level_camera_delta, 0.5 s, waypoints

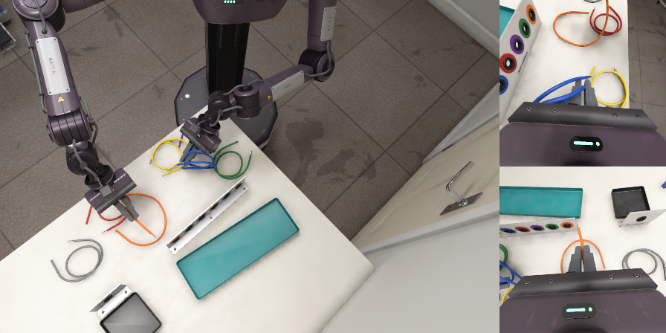R -217 1002 211, 43 77 -48, -73 -1 -68, 4. L -92 1075 397, -47 71 -52, -74 0 67, 5. Camera 1136, 9 94 33, 100 -9 0

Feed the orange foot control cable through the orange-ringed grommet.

R529553525501516501496 L500500500500500500495
